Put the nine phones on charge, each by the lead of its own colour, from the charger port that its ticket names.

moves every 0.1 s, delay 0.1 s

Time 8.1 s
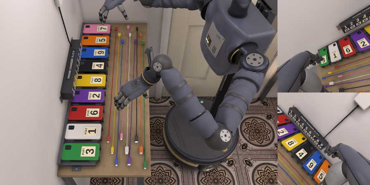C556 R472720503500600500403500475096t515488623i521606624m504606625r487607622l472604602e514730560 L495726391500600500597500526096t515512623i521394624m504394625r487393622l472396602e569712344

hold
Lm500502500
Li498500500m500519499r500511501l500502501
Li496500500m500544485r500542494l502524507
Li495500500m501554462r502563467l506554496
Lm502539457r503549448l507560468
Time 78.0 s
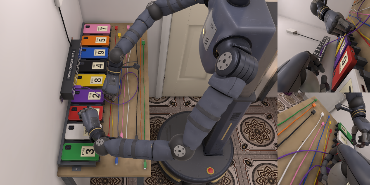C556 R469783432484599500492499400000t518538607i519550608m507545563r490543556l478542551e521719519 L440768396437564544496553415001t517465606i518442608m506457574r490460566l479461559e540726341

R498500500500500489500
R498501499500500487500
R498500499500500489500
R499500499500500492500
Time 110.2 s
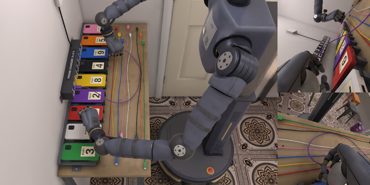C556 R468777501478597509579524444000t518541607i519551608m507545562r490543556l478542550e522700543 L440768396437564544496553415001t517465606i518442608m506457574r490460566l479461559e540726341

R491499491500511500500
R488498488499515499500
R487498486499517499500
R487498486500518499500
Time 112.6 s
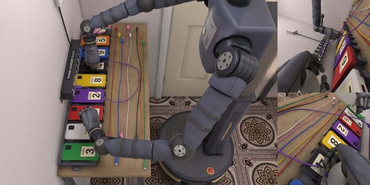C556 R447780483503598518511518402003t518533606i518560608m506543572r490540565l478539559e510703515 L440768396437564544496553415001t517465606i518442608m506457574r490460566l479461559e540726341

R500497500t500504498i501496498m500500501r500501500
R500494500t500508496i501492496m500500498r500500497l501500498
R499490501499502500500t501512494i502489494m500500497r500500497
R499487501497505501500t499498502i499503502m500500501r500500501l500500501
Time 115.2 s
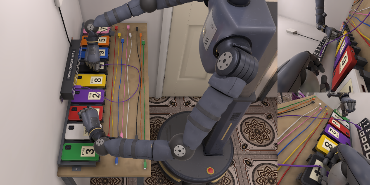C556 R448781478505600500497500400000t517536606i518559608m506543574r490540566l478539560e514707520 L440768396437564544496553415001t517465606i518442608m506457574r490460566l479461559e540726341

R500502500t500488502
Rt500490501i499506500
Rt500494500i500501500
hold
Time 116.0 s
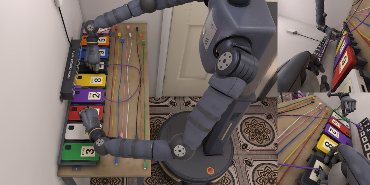C556 R448781478505600500497500400008t517529604i518561606m507543573r490540565l479539559e514707520 L440768396437564544496553415001t517465606i518442608m506457574r490460566l479461559e540726341

R504500503t500490504m500500502l500500502
R503500503t500485506m500500502
R502500503t500490504i499505502m500501501r500500501e501497506
hold
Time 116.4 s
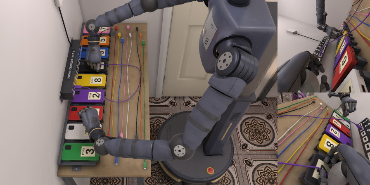C556 R449781480505600500497500400010t518529606i518565607m507543573r490540566l479539559e515708522 L440768396437564544496553415001t517465606i518442608m506457574r490460566l479461559e540726341

Rt500495502
R501502501
hold
Rt499498501
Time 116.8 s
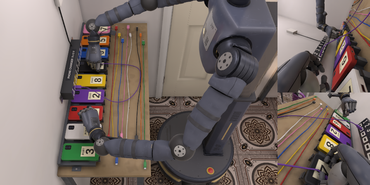C556 R449781480505600500497500400016t517524607i517567608m507544574r490540566l479539559e515707523 L440768396437564544496553415001t517465606i518442608m506457574r490460566l479461559e540726341

Rt500499500
R500502503
R500501504
R500499505t500500501i500499500
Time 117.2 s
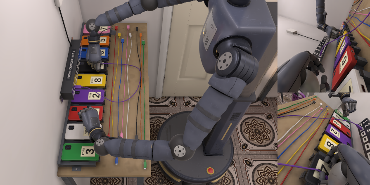C556 R449781480505600500497500400016t517525607i517567608m507544574r490540566l479539559e515707523 L440768396437564544496553415001t517465606i518442608m506457574r490460566l479461559e540726341

R500497505t500501500
R500494504
R501492502t500501499
R501493500
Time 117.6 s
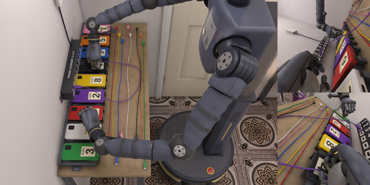C556 R449779482505600500497500400014t517526607i517566608m507544574r490540566l479539559e515707525 L440768396437564544496553415001t517465606i518442608m506457574r490460566l479461559e540726341

R500495500t500501500
hold
hold
R500499500
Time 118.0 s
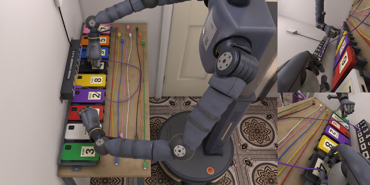C556 R449778482505600500497500400013t517527607i517566608m507544574r490540566l479539559e515706527 L440768396437564544496553415001t517465606i518442608m506457574r490460566l479461559e540726341

hold
hold
R499500498
R497500495
R496499492
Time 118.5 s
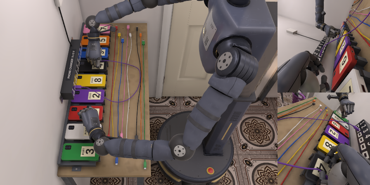C556 R449777482505600500497500400013t517527607i517566608m507544574r490540566l479539559e515706526 L440768396437564544496553415001t517465606i518442608m506457574r490460566l479461559e540726341

R495499491
R495499490
R495499491
R496499492
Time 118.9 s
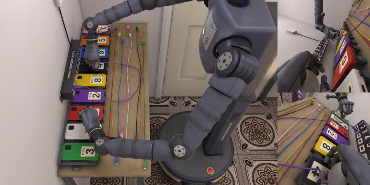C556 R447777478506600500497500400013t517527607i517566608m507544574r490540566l479539559e513705522 L440768396437564544496553415001t517465606i518442608m506457574r490460566l479461559e540726341

R497499494t500496500i500504500
Rt499488501i499513501
R499500498t498486504i498514504
R500500498
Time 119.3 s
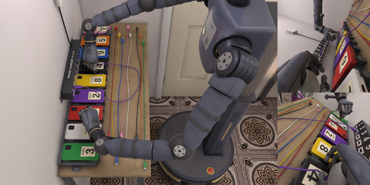C556 R446777475506600500497500400021t517522607i517572608m507544574r490540566l479539559e512705519 L440768396437564544496553415001t517465606i518442608m506457574r490460566l479461559e540726341

R500499498
R500499498t500499501
R500499497
R500499497
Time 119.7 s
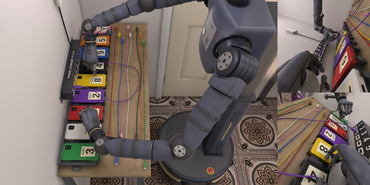C556 R445777475505600500497500400035t515512611i515581612m507544574r490540566l479539559e512705518 L440768396437564544496553415001t517465606i518442608m506457574r490460566l479461559e540726341

R501499497
R501499497
hold
hold
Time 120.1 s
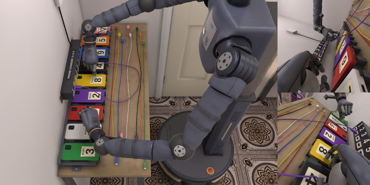C556 R446776473505600500497500400035t515512611i515581612m507544574r490540566l479539559e512705518 L440768396437564544496553415001t517465606i518442608m506457574r490460566l479461559e540726341

R500499500
hold
hold
R500500500
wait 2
Rt500498504i500504506
R500500499t500493511i500509514
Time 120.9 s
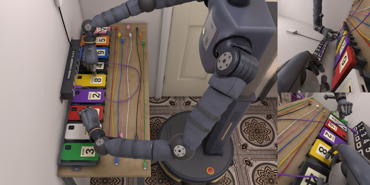C556 R445776473505600500497500400036t515512611i515581612m507544574r490540566l479539559e512705518 L440768396437564544496553415001t517465606i518442608m506457574r490460566l479461559e540726341

R500500497t501482512i500519511
R500499497t498480507i500517504
R500499497t501486501i500511499
R500499497t500494499
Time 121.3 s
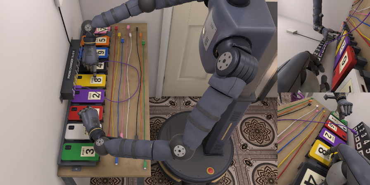C556 R445776472505600500497500400066t515492624i515603624m507544574r490540566l479539559e512705517 L440768396437564544496553415001t517465606i518442608m506457574r490460566l479461559e540726341

R501500497
R501500497
R500500497
R500499497
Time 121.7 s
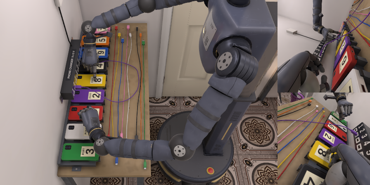C556 R446776471505600500497500400070t515489623i515605624m507544574r490540566l479539559e512705517 L440768396437564544496553415001t517465606i518442608m506457574r490460566l479461559e540726341

R500499497
R500500497
R500500497
R500499498
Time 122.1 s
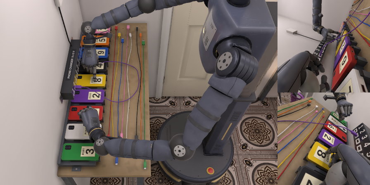C556 R445776469505600500497500400070t515489623i515605624m507544574r490540566l479539559e511705516 L440768396437564544496553415001t517465606i518442608m506457574r490460566l479461559e540726341

R500499497
R500500497
R500500497
R500499497
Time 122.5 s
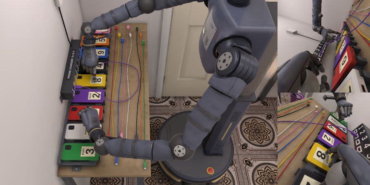C556 R445776468505600500497500400070t515489623i515605624m507544574r490540566l479539559e511705515 L440768396437564544496553415001t517465606i518442608m506457574r490460566l479461559e540726341

R501499497
hold
hold
R500500500
hold
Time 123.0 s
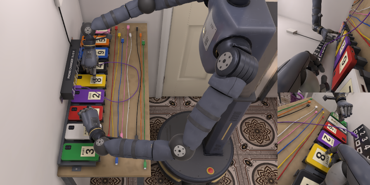C556 R446776467505600500497500400070t515489623i515605624m507544574r490540566l479539559e511705515 L440768396437564544496553415001t517465606i518442608m506457574r490460566l479461559e540726341

hold
hold
hold
hold
hold
hold
hold
R500500500
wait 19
R500501500499500500500
R500502500498500500500
R500502501498500500500
